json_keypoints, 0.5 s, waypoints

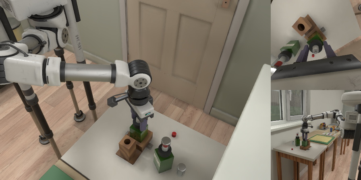R 706 36 123, 0 0 -100, -97 24 0, 50. Base. Camera 1055 -293 780, -51 47 -72, 68 73 -1
{"arm": {"points": [706.8, 35.1, 243.0, 740.4, 27.1, 122.8, 672.4, 44.1, 123.2]}, "base": [0.0, 0.0, 0.000]}

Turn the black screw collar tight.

{"arm": {"points": [705.9, 35.6, 243.1, 739.1, 46.9, 123.2, 673.4, 23.7, 123.1]}, "base": [-0.2, -0.2, 0.000]}
